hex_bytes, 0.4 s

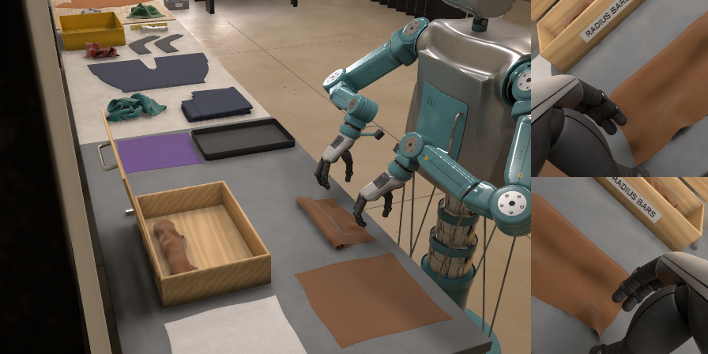R 209 820 1455, 12 99 -4, -92 10 -38, 53, tips 15 13 124, 21 81 126, 4 81 125. L 284 820 1265, 7 99 11, 94 -10 32, 53, tips 15 -13 124, 21 -81 125, 4 -81 125. Base. Camera 1736, 0 48 87, 100 0 0

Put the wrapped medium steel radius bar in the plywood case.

8D1A777E676989579A6AE80080080080080080080080E8008DB5807E788A89E87E6B47FF80D8008008008008007F4800800800800
